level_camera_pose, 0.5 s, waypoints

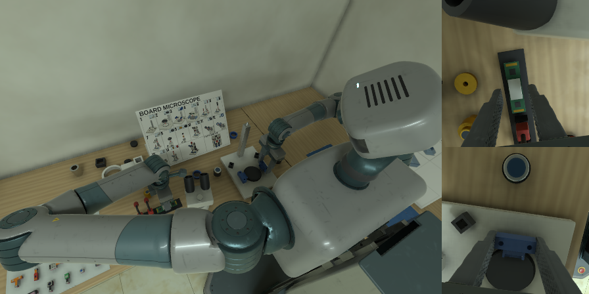R 278 852 599, 0 100 0, 45 0 -89, 57. L -164 859 393, 0 100 0, 46 0 -89, 38. Base. Camera 909, 6 77 64, 100 -8 0
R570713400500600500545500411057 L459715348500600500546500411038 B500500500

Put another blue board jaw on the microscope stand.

R570716400500600500545500411047
